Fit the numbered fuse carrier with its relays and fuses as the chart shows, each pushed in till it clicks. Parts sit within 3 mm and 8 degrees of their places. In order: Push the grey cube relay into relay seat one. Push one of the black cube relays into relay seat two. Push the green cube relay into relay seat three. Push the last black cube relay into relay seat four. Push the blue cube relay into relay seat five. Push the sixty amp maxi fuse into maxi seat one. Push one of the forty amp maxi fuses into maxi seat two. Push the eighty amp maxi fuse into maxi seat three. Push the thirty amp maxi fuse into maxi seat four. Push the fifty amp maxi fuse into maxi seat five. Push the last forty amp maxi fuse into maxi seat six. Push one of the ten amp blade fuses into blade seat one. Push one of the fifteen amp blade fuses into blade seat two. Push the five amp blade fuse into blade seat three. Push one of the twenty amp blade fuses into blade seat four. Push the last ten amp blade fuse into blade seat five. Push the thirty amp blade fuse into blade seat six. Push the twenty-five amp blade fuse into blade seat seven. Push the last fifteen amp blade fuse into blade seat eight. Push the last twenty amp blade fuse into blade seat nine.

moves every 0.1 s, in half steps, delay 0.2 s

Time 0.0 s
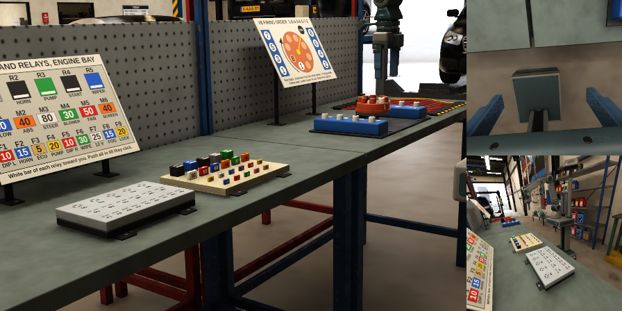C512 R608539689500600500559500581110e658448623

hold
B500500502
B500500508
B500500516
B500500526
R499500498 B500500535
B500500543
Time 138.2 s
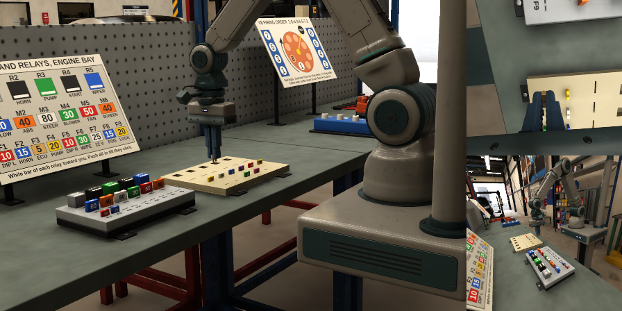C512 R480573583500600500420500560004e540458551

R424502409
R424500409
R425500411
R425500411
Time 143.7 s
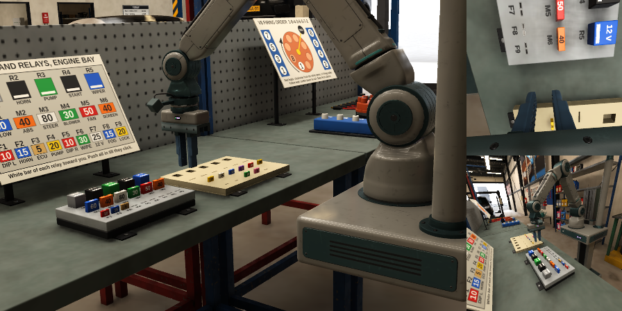C512 R469576582500600500420500560020e530463551

R536530558
R524536539
R513534520
R507528510
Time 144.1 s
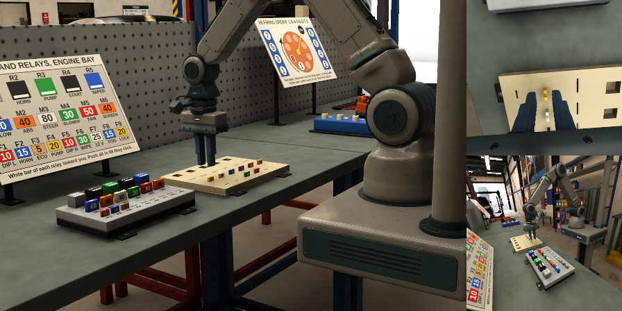C512 R477581596500600500420500560020e533464559

R501516502
hold
hold
R500500500
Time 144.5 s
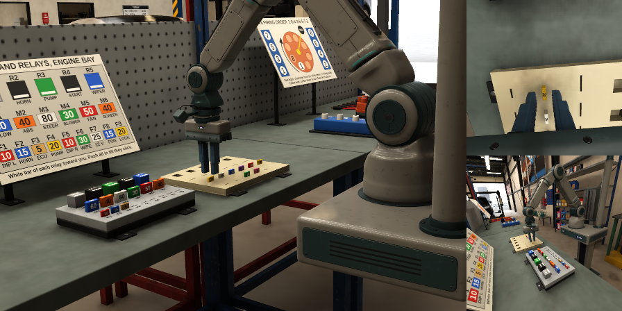C512 R479586598500600500420500560020e531466562

hold
R500506500
R500516500
R500522500
R500520500
R500514500
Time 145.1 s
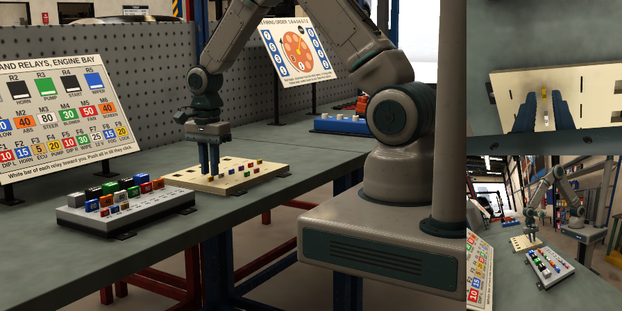C512 R479587598500600501420500560020e531467563

hold
hold
R501500502
R501500502500500500487
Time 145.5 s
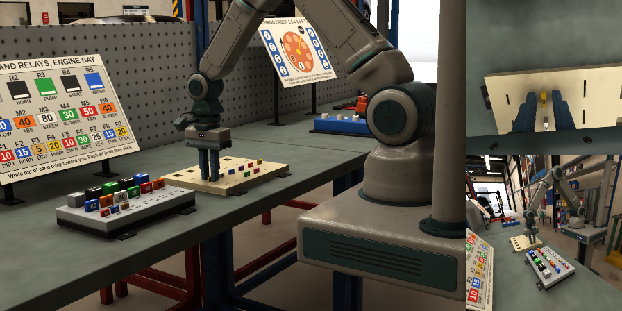C512 R479590598500600500420500560020e529469564

hold
hold
R500500500500500500497
hold
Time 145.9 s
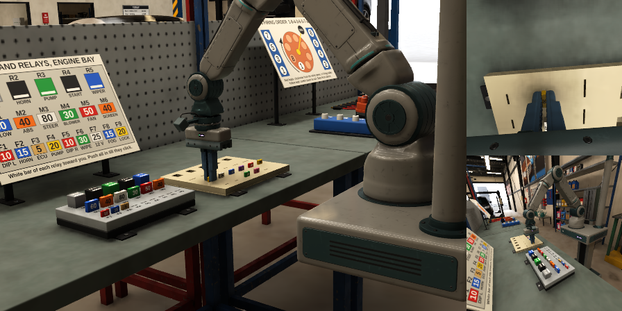C512 R479590598500600500420500560005e529469564

hold
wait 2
R500476500
R499452498
R494432492
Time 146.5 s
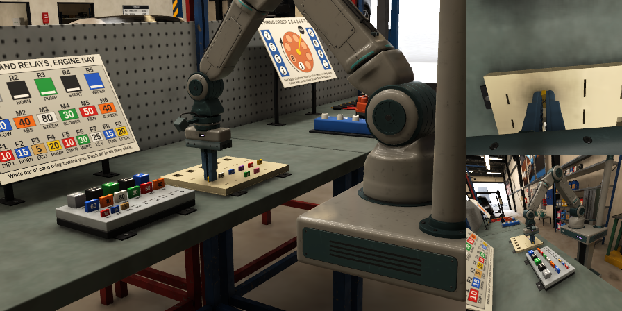C512 R479590598500600500420500560004e529469564

R487434480
R473446458
R459462433
R449478416
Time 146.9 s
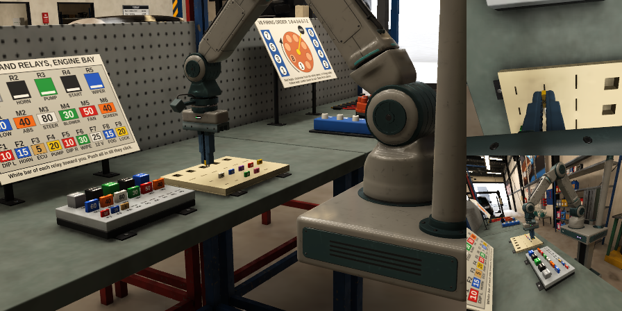C512 R477578596500600501420500560004e534464559

R442488406
R441496402e472502456
R440500400e467506457
R440500400e467508460
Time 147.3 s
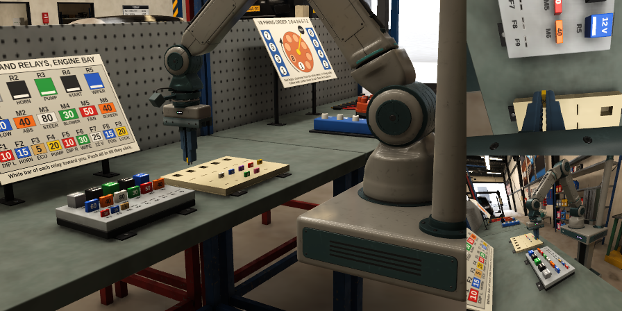C512 R467574578500600501420500560004e532462552

R439500403
R439502403
R442506403
R445512411
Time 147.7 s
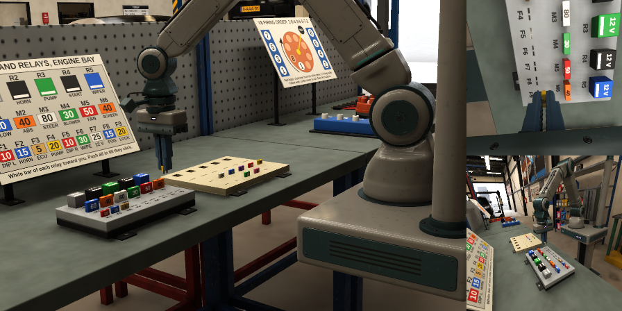C512 R455574558500600500420500560004e525463543

R453520425
R465530444
R478536461
R489534478
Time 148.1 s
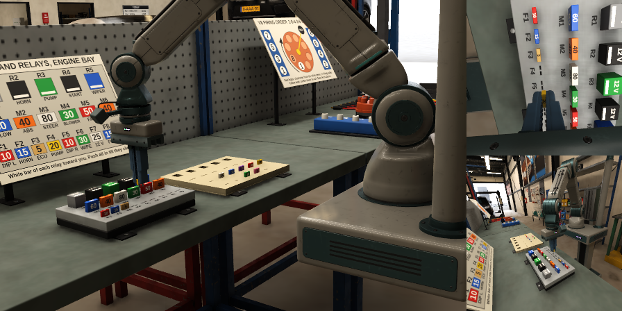C512 R445577541501600500420500560004e518467537

R494526492
R499516498
hold
hold
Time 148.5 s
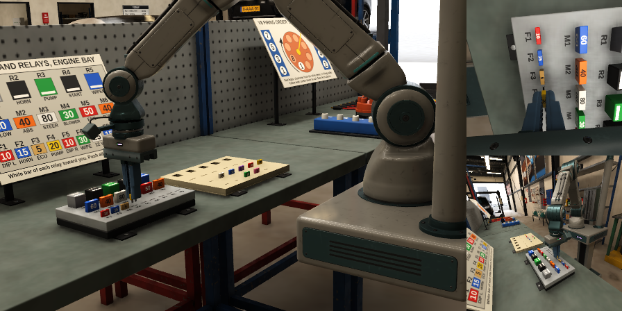C512 R443583537500600500420500560004e513471535

hold
R500500500
R500504500
R502510499
R502514499
R500514500
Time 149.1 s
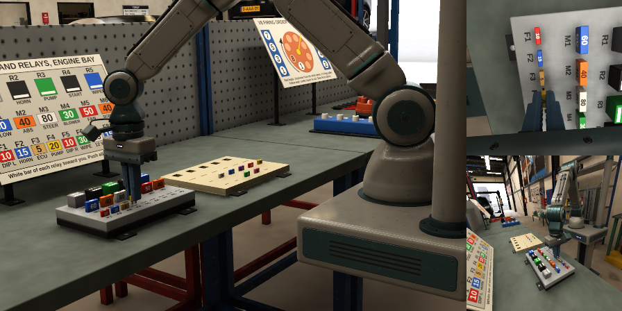C512 R443583537500600500420500560004e513472535

R501516502
R501518502
R501522502
hold
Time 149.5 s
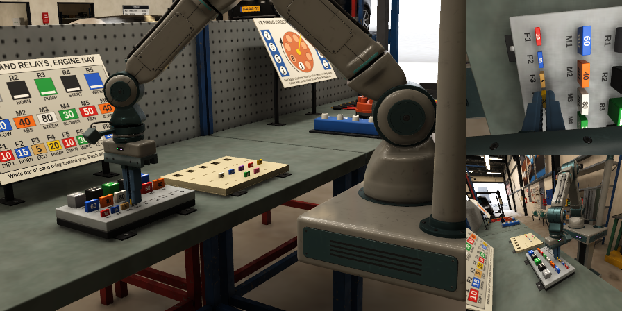C512 R443585537500600500420500560004e512472535

hold
R500506500
R500500500
R500498500
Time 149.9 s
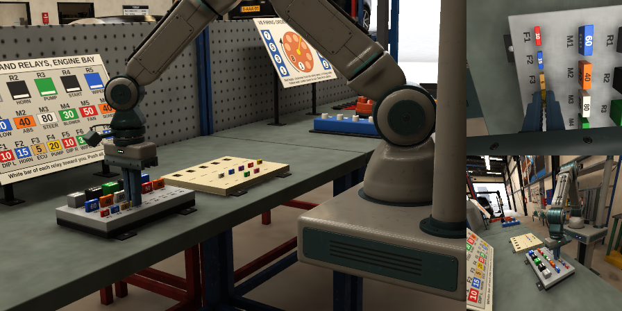C512 R443586537500600500420500560004e512473535

hold
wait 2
R500498500500500500516
hold
hold
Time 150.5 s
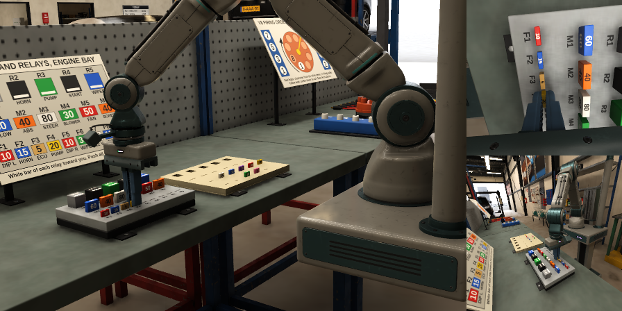C512 R443586537500600500420500560004e512473535

hold
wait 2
R501488502
R502474503
R512462519
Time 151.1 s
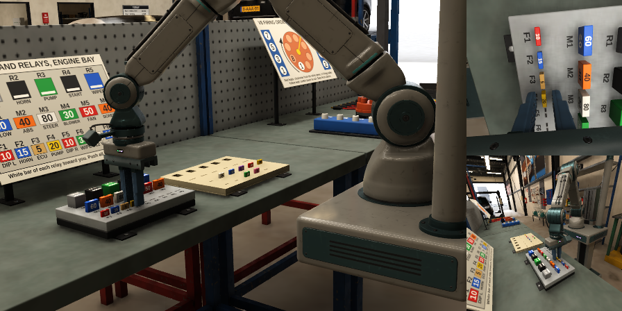C512 R443586537500600500420500560020e512473535

R525462536
R543468563
R555478583
R564488595
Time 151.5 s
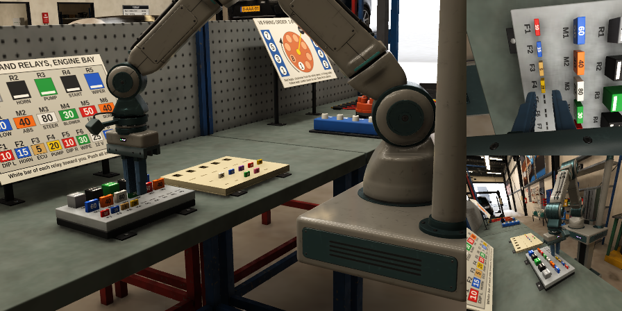C512 R445580540500600500420500560020e516469536

R566494598
R566496598
R566498598e534486532
R566500598e531490532
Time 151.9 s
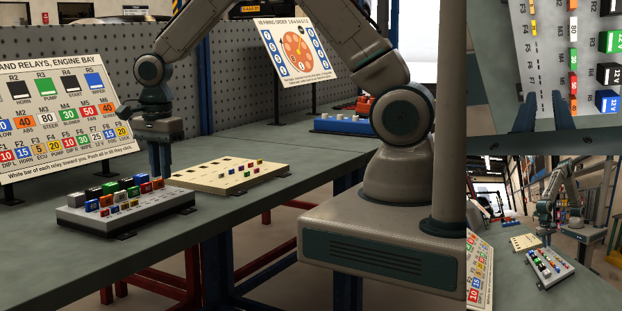C512 R456576558500600500420500560020e524464544

R566500598500500500500e531492534
R566500598e532496539
R565500599e530498537
R565500599
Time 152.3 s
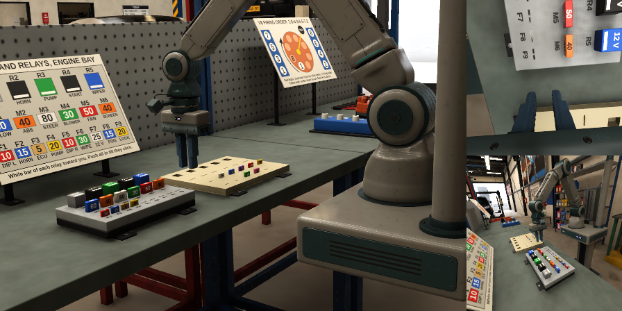C512 R469576578500600500420500560020e531462551

R565500599
R566500598
R566502598
R565502596
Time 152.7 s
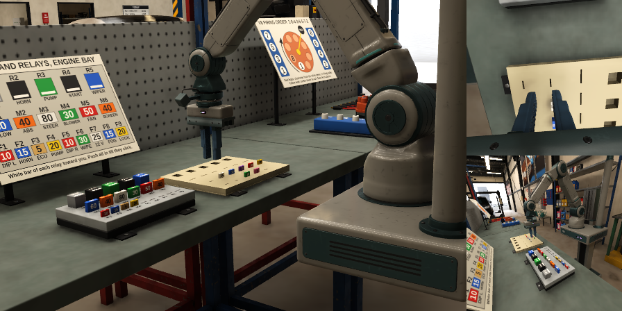C512 R482576598500600500420500560020e537462559

R565504596
R559512588
R551520577
R538530557
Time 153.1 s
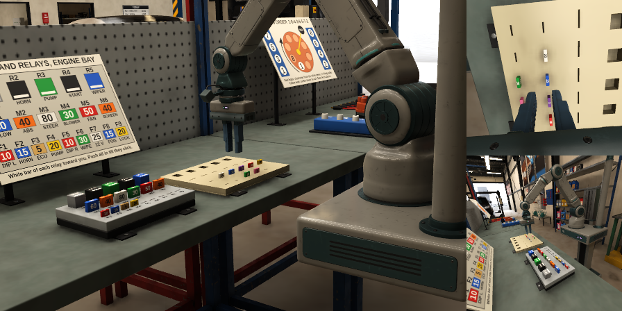C512 R495577618500600500420500560020e542464568

R526536538
R513534520
R507528510500500500500
R502516503
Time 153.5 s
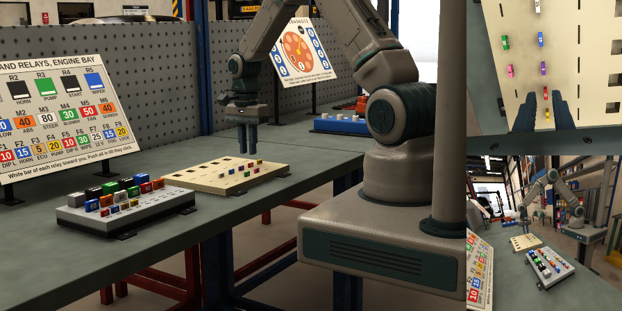C512 R503582630500600500420500560020e544468576

hold
hold
hold
hold
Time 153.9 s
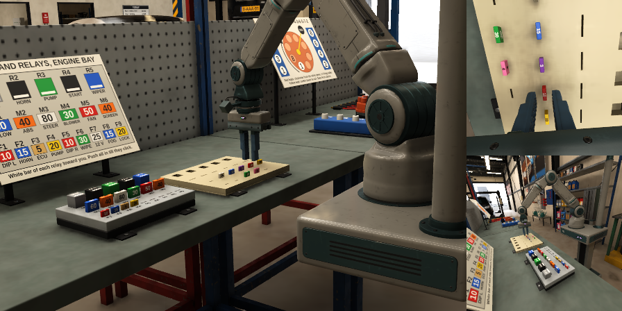C512 R504586632500600500420500560020e544470578

R500510500
R500520500
R500524500
R500520500
R499512498
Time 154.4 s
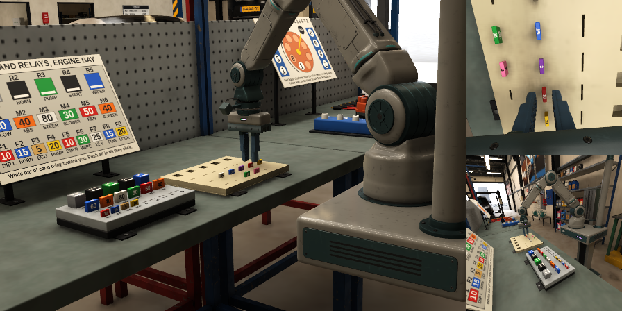C512 R504588632500600500420500560020e543471579

hold
R500500500
R500500500500500500487
hold
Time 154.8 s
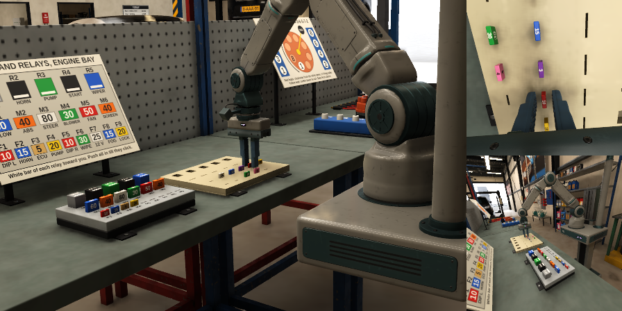C512 R504591632500600500420500560020e542472580

R500500500
R500500500500500500497
hold
hold
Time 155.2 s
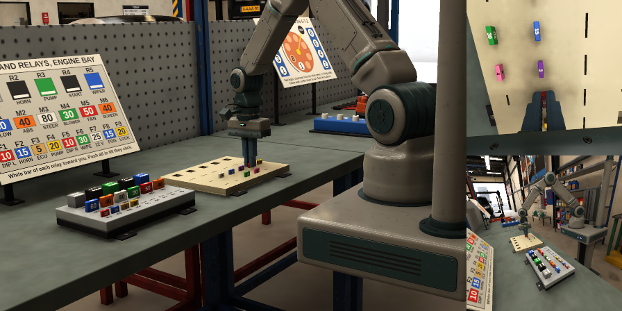C512 R504591632500600500420500560005e542472580

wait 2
R500476500
R499452498
R495432494
R488434481
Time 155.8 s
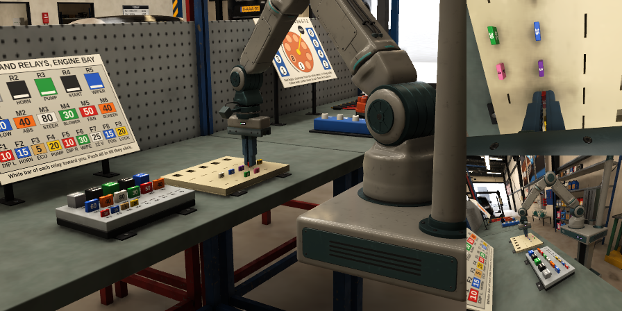C512 R504588632500600500420500560004e542471579

R472444459
R457460433
R445478414e480476447
R437490407
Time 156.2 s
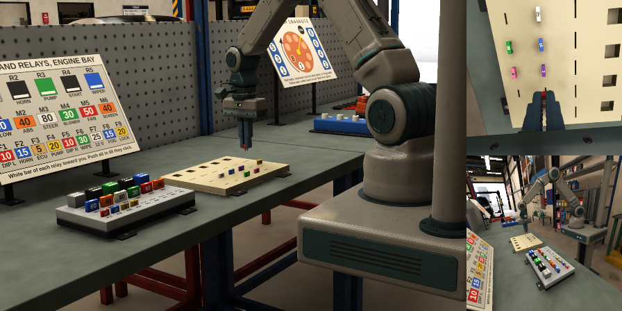C512 R500576626500600500420500560004e545465573

R435496404
R437498403
R437500403
R437500403
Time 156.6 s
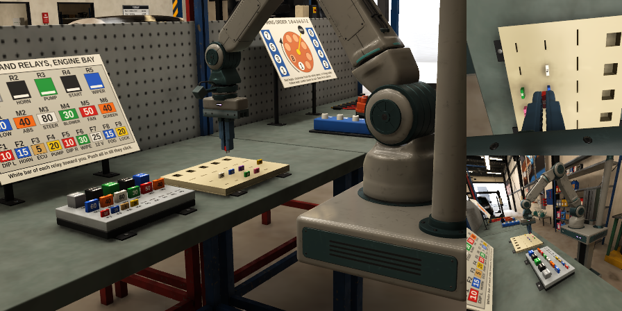C512 R488573607500600500420500560004e541461563

R435500404
R435500404
R435500404
R435500404
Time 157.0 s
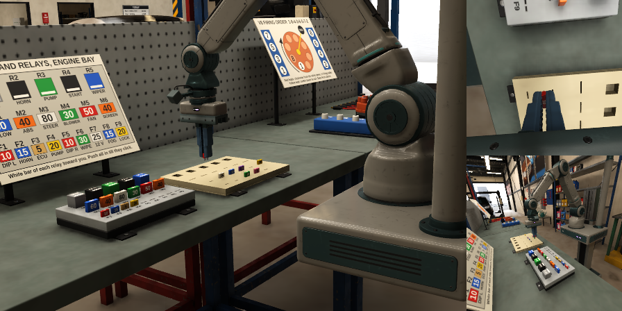C512 R476574588500600500420500560004e536460555

R437500403
R437500403
R437502403
R436504405
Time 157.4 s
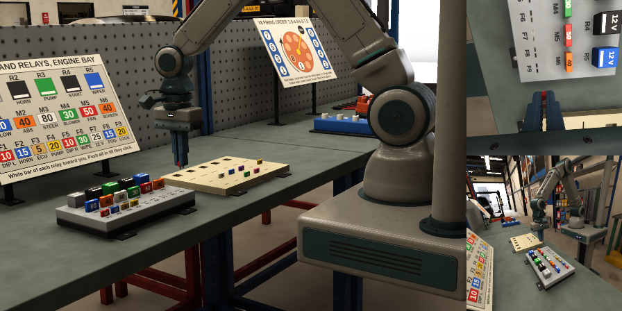C512 R463574568500600500420500560004e530461548

R441512412
R451520425
R463530445
R474536462
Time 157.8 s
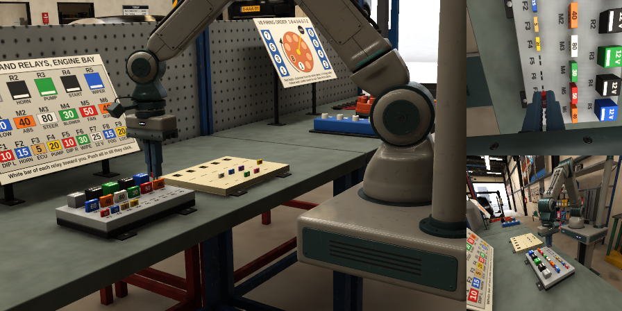C512 R451575549500600500420500560004e523464541

R487534480
R493528490e484512489
R499516498
hold
